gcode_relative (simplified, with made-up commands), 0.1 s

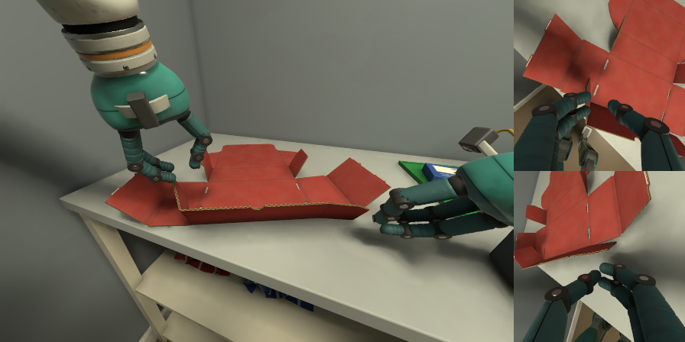R 384 -188 890, 44 48 -76, 3 -85 -52, 0, tips 0 -6 146, 12 8 146, -12 5 147. L 448 123 944, 39 -1 -92, 39 -91 17, 23, tips 0 21 145, 12 -20 146, -12 -20 147. Base. Head 0 28. Camera 199 0 1065, 88 0 -47, 0 -100 0

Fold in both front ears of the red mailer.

T1 G91 G1 X-0.2 Y1.8 Z-2.9
T1 M100 (index) 0.0 -1.1 0.0
T2 G91 G1 X6.6 Y-11.6 Z1.8 A-0.8 B0.8 C-3.7 S23.6
